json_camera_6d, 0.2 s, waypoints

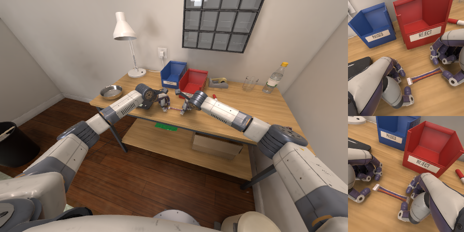R 52 -38 742, -39 57 73, 27 -68 68, 14, tips 17 26 106, 18 65 108, 6 43 74, -10 40 65, -21 39 60. L -37 -54 762, 37 72 60, -25 69 -68, 16, tips 16 -25 106, 17 -68 107, 6 -43 74, -9 -40 66, -21 -39 59. Head 8 46. Camera 1247, 0 -70 -71
{"right": {"position": [0.052, -0.038, 0.742], "rotation": [-0.881, -0.460, -0.109, 0.273, -0.684, 0.677], "gripper": 0.014, "thumb": [0.017, 0.026, 0.106], "index": [0.018, 0.065, 0.108], "middle": [0.006, 0.043, 0.074], "ring": [-0.010, 0.040, 0.065], "little": [-0.021, 0.039, 0.060]}, "left": {"position": [-0.037, -0.054, 0.762], "rotation": [0.896, -0.098, -0.433, -0.251, 0.692, -0.677], "gripper": 0.016, "thumb": [0.016, -0.025, 0.106], "index": [0.017, -0.068, 0.107], "middle": [0.006, -0.043, 0.074], "ring": [-0.009, -0.040, 0.066], "little": [-0.021, -0.039, 0.059]}, "head": [0.147, 0.796]}

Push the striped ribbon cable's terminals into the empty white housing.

{"right": {"position": [0.035, -0.044, 0.742], "rotation": [-0.879, -0.463, -0.115, 0.274, -0.687, 0.673], "gripper": 0.009, "thumb": [0.018, 0.029, 0.106], "index": [0.018, 0.060, 0.108], "middle": [0.006, 0.043, 0.074], "ring": [-0.010, 0.040, 0.066], "little": [-0.021, 0.039, 0.060]}, "left": {"position": [-0.045, -0.054, 0.764], "rotation": [0.914, -0.161, -0.372, -0.157, 0.706, -0.690], "gripper": 0.015, "thumb": [0.017, -0.026, 0.106], "index": [0.017, -0.068, 0.107], "middle": [0.006, -0.043, 0.074], "ring": [-0.010, -0.040, 0.066], "little": [-0.021, -0.039, 0.060]}, "head": [0.147, 0.796]}
